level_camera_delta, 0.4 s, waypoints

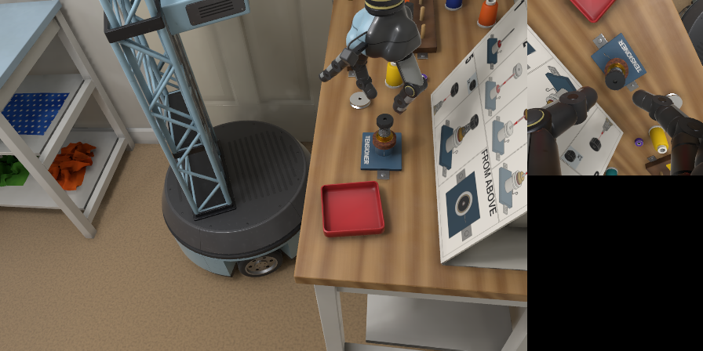R 119 613 667, 2 100 -6, -66 5 75, 41, tips 0 -33 175, 30 122 159, 0 31 178, -30 122 159. Camera 767, -13 76 63, 99 17 0

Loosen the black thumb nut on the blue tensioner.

R501552496506511502501t500500500i500503497m500500500r500503497
